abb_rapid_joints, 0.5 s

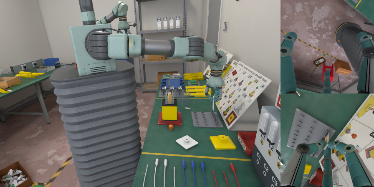R joints 84 17 -110 49 -104 82 -142, 640 -180 99, 1 0 -100, 87 -50 0, 2, tips 0 -11 146, 7 5 146, -6 5 145. L joints 150 82 -116 116 -136 159 -92, 304 451 432, 0 0 -100, 50 -87 0, 142, tips 0 82 147, 71 -41 147, -71 -41 147. Torso joints 430. Base. Camera -35 -911 532, 28 89 -37, 94 -33 -8
T_ROB_R: MoveAbsJ [84.0,16.9,-109.6,49.3,-104.1,82.4,-142.0], vmax, fine, tool0;
T_ROB_R: g_MoveTo 2.1;
T_ROB_R: Set_thumb [0.0,-10.8,146.2];
T_ROB_R: Set_index [6.8,4.9,145.7];
T_ROB_R: Set_middle [-6.2,5.0,145.4];
T_ROB_L: MoveAbsJ [150.3,82.3,-115.7,116.2,-136.4,158.6,-91.7], vmax, fine, tool0;
T_ROB_L: g_MoveTo 142.1;
T_ROB_L: Set_thumb [0.0,82.0,146.6];
T_ROB_L: Set_index [71.1,-41.0,146.5];
T_ROB_L: Set_middle [-71.1,-41.0,146.5];
Set_torso [430.3];
Set_base [0.0,0.0,0.0];

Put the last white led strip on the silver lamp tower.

T_ROB_R: MoveAbsJ [85.3,16.8,-109.7,50.3,-104.1,83.7,-140.1], vmax, fine, tool0;
T_ROB_R: g_MoveTo 0.0;
T_ROB_R: Set_thumb [0.0,-3.5,142.8];
T_ROB_R: Set_index [0.4,-0.2,141.2];
T_ROB_R: Set_middle [0.3,-0.2,141.2];
Set_base [0.1,0.1,0.0];
